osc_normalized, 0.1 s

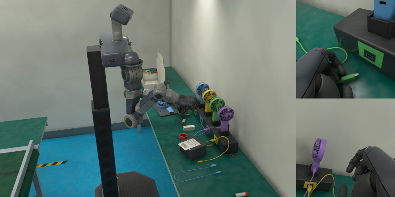R 398 -340 305, 44 16 -88, 86 -34 37, 16, tips 18 25 106, 17 68 107, 7 43 74, -10 40 66, -22 39 60. L 514 103 10, 36 -19 -91, -47 -89 0, 14, tips 17 -27 106, 18 -68 108, 7 -44 74, -10 -40 66, -22 -39 59. Base. Camera -92 -1681 1051, 16 89 -43, 98 -19 -4

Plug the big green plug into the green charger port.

[0.000, 0.000, 0.000, 0.000, 0.000, 0.000, 0.67, 0.000, 0.000, 0.000, 0.000, 0.000, 0.000, 0.000, 0.000, 0.000, 0.000, 0.000, 0.000, 0.000, 0.000, 0.000, 0.004, 0.012, -0.016, 0.000, 0.000, 0.000, 0.72, 0.000, -0.008, 0.000, -0.006, 0.008, -0.001, 0.000, 0.000, 0.000, 0.000, 0.000, 0.000, 0.000, 0.000, 0.000, 0.000, 0.000, 0.000]
